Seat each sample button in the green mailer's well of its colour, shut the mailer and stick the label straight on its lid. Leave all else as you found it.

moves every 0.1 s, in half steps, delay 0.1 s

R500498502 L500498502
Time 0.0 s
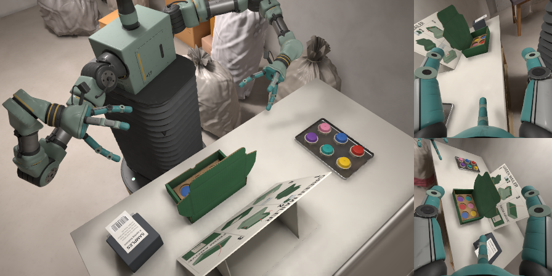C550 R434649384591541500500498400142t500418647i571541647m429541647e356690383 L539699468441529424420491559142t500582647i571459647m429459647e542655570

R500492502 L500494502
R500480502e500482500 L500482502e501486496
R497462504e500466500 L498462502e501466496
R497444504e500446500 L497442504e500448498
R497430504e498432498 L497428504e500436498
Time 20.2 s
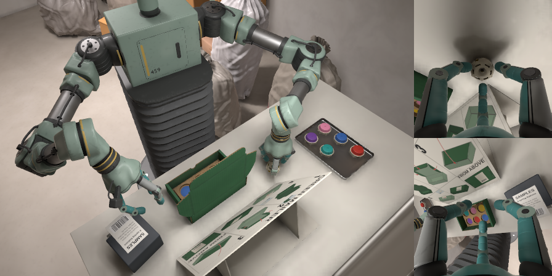C550 R454669343545588486416547529047t500468647i527516647m473516647e376658373 L547723404500600499595500531046t500532645i526485645m474484645e576659469

Li505497502m495498502
Lm498499501
L500500502
hold
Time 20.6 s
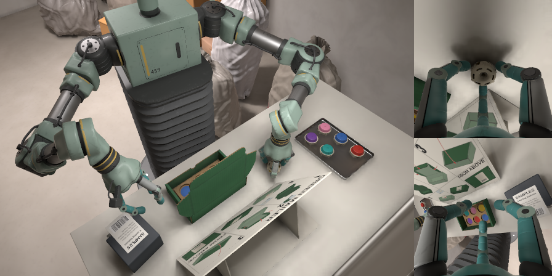C550 R454669343545588486416547529047t500468647i527516647m473516647e376658373 L547726404500600500595500531054t500535646i531482647m470483647e575661468

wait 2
Re496490499
Re484476501
Re475460501
Re475452501
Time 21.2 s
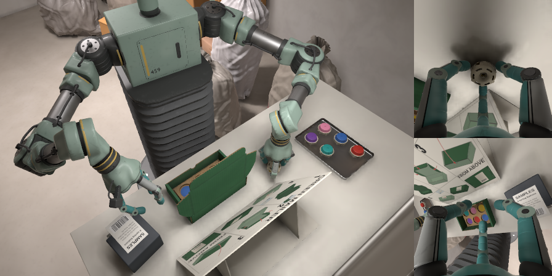C550 R454669343545588486416547529047t500468647i527516647m473516647e375657373 L547726404500600500595500531054t500535646i531482647m470483647e575661468

Re473448503
Re473450504
Re474448505 Lt500498500i497502500m503501500
R500496510507502497500t500501500e481458504 Lt500495500i495503500m505503500
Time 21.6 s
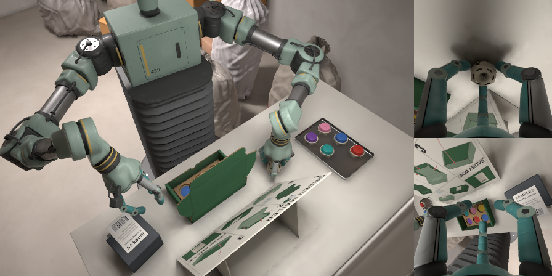C550 R454669343544589486416546529047t500468647i527516647m473516647e370649374 L547726404500600500595500531054t500535646i531482647m470483647e575661468

R502498519514504493500e487480503 Li495503500
R504498531523506488500 Lt500496500i495503500m505503500
R504498540530506484500 Lt500499500i497502499m503502499
R505498544537508481500 Lt500493498i490506496m510506496
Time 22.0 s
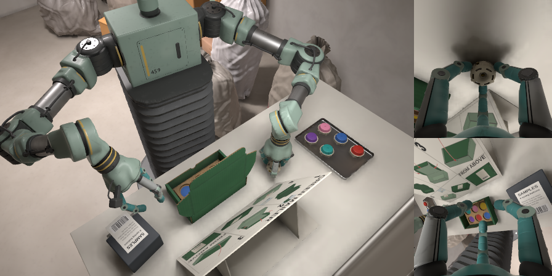C550 R455669345547588490418547533047t500469647i527516647m473516647e367645375 L547726404500600500595500531046t500531647i527485647m473484647e575661468

R504500548539508480500 Lt500487495i483510492m517510492
R506500548541508480500 L496482507497500504500t500484494i480511491m520511491
R508500551541508480500 L491462514494500509500t500484494
R510500551541510480500 L484438527490500520500
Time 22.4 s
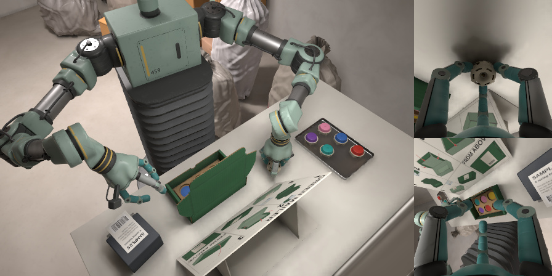C550 R456669352555583505425547546047t500469646i527516647m473516647e365649376 L547726404500600500595500531043t500530646i526486646m475485646e575661469

R510500551541510480500 L475424540483500531500
R510500551541510480500 L468416546479500541500
R512500551541508480500m500499500 L463414550477500544500
R514500552541508478500 L458414544476500546500e525502585
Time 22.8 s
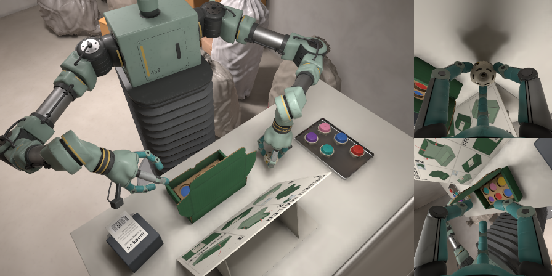C550 R458669360564574519432544559047t500469646i527516647m473516647e363656377 L543716408487599493594515531043t500530646i525485646m475485646e579660477

R514500552541508478500 L451418537476500548500
R516500552541510478500 L445420527476500548500
R516502552541510480500 L441424520476500548500
R517502555539510480500 L436426513476500548500
